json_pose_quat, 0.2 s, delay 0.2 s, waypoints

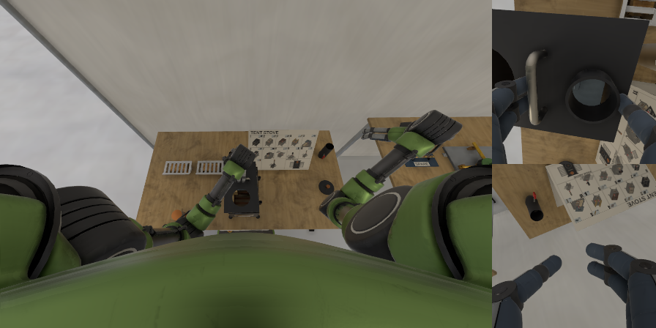R 481 -522 487, 51 30 -81, 5 93 37, 27, tips 0 -23 145, 12 22 147, -12 22 146. L 401 25 299, -14 5 -99, 99 3 -14, 90, tips 0 54 145, 12 -53 147, -12 -53 147. Base. Head 0 66. Camera 94 -3 1070, 41 0 -91, 0 -100 0
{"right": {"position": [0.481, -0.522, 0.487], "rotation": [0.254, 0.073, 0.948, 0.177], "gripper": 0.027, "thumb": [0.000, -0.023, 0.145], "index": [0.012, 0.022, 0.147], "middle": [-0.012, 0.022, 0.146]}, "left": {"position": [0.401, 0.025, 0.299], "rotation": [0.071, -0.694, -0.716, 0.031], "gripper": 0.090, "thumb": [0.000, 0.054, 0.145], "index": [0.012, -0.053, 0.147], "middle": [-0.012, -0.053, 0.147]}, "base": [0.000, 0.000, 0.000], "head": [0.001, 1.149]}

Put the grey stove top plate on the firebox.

{"right": {"position": [0.481, -0.521, 0.487]}, "left": {"position": [0.401, 0.013, 0.261], "rotation": [0.073, -0.704, -0.706, 0.036], "gripper": 0.075, "thumb": [0.000, 0.017, 0.140], "index": [0.012, -0.023, 0.145], "middle": [-0.012, -0.023, 0.145]}, "base": [0.000, 0.001, 0.000]}
